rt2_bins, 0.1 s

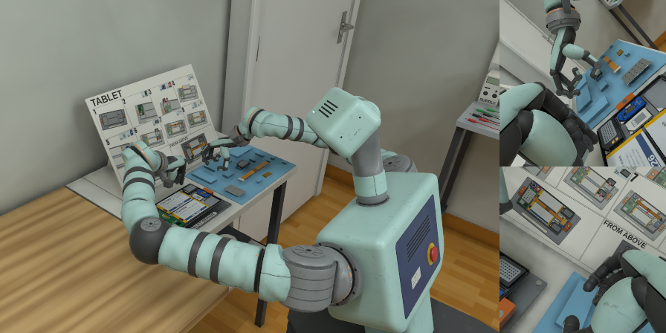R 650 -128 46, -1 34 -94, 100 1 -1, 20, tips 14 16 91, 14 61 92, 5 36 60. L 658 2 56, 2 -32 -95, -8 94 -32, 0, tips 18 -37 67, 15 -40 104, 5 -37 62. Base. Camera -104 866 814, 46 -73 -52, -81 -58 10

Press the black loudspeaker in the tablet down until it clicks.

0 126 110 127 128 128 128 192 128 128 127 128 128 128 128 128 128 129 120 122 128 128 128 255 128 128 128 128 128 128 128 128 128 128 128 128
